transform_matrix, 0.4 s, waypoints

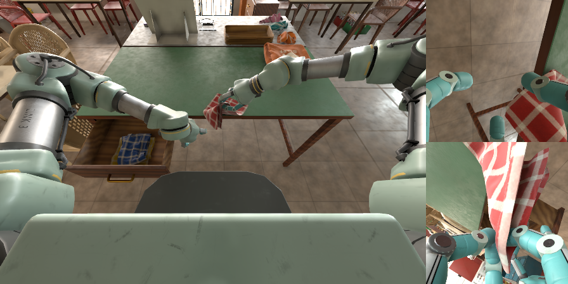R 546 -39 971, 23 67 -71, -97 18 -14, 0, tips 0 -9 144, 7 6 143, -6 -1 142. L 458 90 877, 49 -7 -87, 74 57 37, 60, tips 0 38 147, 33 -19 147, -33 -19 147. Base. Head 0 58. Camera 95 1 1391, 53 0 -85, 0 -100 0
right matrix: -0.034 -0.972 0.231 0.546 -0.720 0.184 0.669 -0.039 -0.693 -0.144 -0.706 0.971; gripper: 0.000; thumb: 0.000 -0.009 0.144; index: 0.007 0.006 0.143; middle: -0.006 -0.001 0.142
left matrix: -0.465 0.736 0.492 0.458 0.822 0.566 -0.069 0.090 -0.329 0.372 -0.868 0.877; gripper: 0.060; thumb: 0.000 0.038 0.147; index: 0.033 -0.019 0.147; middle: -0.033 -0.019 0.147
base: 0.000 0.000 0.000
head: -0.001 1.013

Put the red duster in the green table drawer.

right matrix: -0.033 -0.972 0.231 0.546 -0.719 0.184 0.671 -0.041 -0.695 -0.144 -0.705 0.972; gripper: 0.027; thumb: 0.000 0.014 0.128; index: -0.022 -0.013 0.117; middle: 0.021 -0.012 0.118
left matrix: -0.602 0.508 0.616 0.472 0.713 0.690 0.128 -0.011 -0.360 0.516 -0.777 0.851; gripper: 0.061; thumb: 0.000 0.039 0.147; index: 0.034 -0.020 0.147; middle: -0.034 -0.020 0.147
head: -0.003 1.010
